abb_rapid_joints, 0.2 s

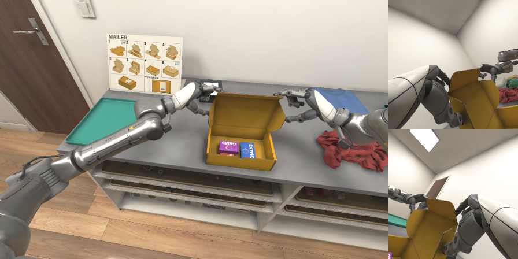R joints 23 53 -11 105 131 -37 -55, 647 -211 208, 33 78 -53, 35 42 84, 50, tips 11 5 135, 16 95 136, 7 47 80, -11 44 71. L joints 33 42 -41 116 53 -10 10, 642 16 206, 36 -77 -52, -37 40 -84, 49, tips 11 -5 134, 16 -94 136, 7 -47 80, -11 -44 71. Torso joints 670. Base. Head 9 46. Camera 136 11 590, 69 10 -72, 15 -99 0
T_ROB_R: MoveAbsJ [23.2,53.4,-11.4,104.6,131.0,-37.1,-54.9], vmax, fine, tool0;
T_ROB_R: g_MoveTo 50.0;
T_ROB_R: Set_thumb [11.1,5.2,134.5];
T_ROB_R: Set_index [16.3,95.4,136.0];
T_ROB_R: Set_middle [6.7,47.3,79.6];
T_ROB_R: Set_ring [-10.7,43.5,70.9];
T_ROB_L: MoveAbsJ [33.1,41.9,-41.0,115.9,53.4,-10.1,10.1], vmax, fine, tool0;
T_ROB_L: g_MoveTo 49.2;
T_ROB_L: Set_thumb [11.1,-5.3,134.4];
T_ROB_L: Set_index [16.3,-94.4,136.0];
T_ROB_L: Set_middle [6.7,-47.1,79.7];
T_ROB_L: Set_ring [-10.7,-43.6,70.9];
Set_torso [670.4];
Set_base [0.0,0.0,0.0];
Set_head [8.5,45.8];

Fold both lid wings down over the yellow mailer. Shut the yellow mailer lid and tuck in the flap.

T_ROB_R: MoveAbsJ [18.7,50.0,-9.5,107.3,133.5,-32.2,-57.3], vmax, fine, tool0;
T_ROB_R: g_MoveTo 48.7;
T_ROB_R: Set_thumb [10.9,6.1,134.2];
T_ROB_R: Set_index [16.3,94.3,135.6];
T_ROB_R: Set_middle [5.9,47.3,80.1];
T_ROB_R: Set_ring [-10.7,43.5,71.9];
T_ROB_L: MoveAbsJ [25.5,33.2,-35.7,116.4,46.8,-9.8,9.8], vmax, fine, tool0;
T_ROB_L: g_MoveTo 49.7;
T_ROB_L: Set_thumb [11.1,-7.3,133.4];
T_ROB_L: Set_index [16.1,-97.5,135.7];
T_ROB_L: Set_middle [6.7,-47.1,80.8];
T_ROB_L: Set_ring [-10.6,-43.6,71.9];
Set_base [0.2,0.2,0.0];
